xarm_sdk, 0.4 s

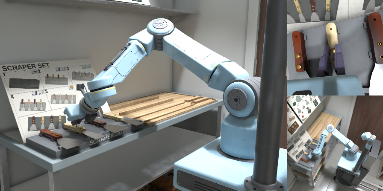R 582 244 64, 70 1 -71, 0 -100 -1, 10. Base. Camera -248 843 363, 64 -74 -20, -76 -65 0
arm.set_servo_cartesian([582.2, 244.0, 63.7, -179.1, -44.8, -0.4])
arm.set_gripper_position(119)
base.move(0.0, 0.0, 0.0)

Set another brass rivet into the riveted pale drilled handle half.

arm.set_servo_cartesian([582.2, 243.4, 58.0, -179.0, -44.8, -0.5])
arm.set_gripper_position(4)
